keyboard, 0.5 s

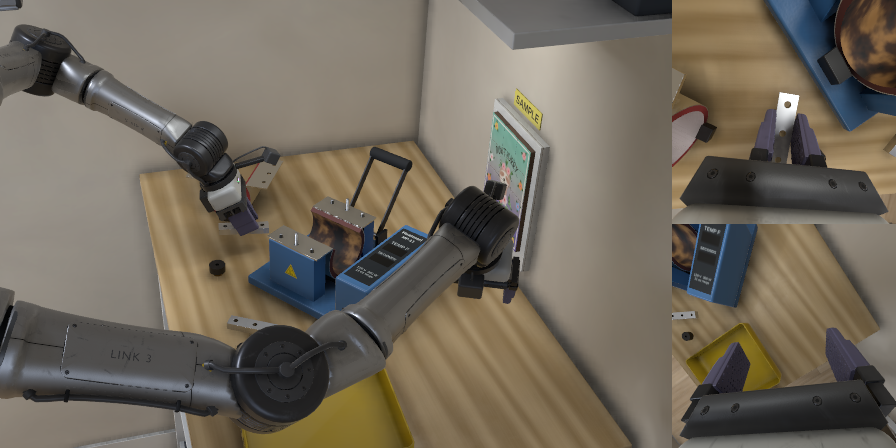R 198 769 1003, 8 88 47, 98 0 -17, 94. L -148 938 1400, 42 91 5, 11 0 -99, 21. Camera 1003, 1 56 83, 100 -2 0

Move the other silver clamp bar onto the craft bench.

L> a1 f40 z19
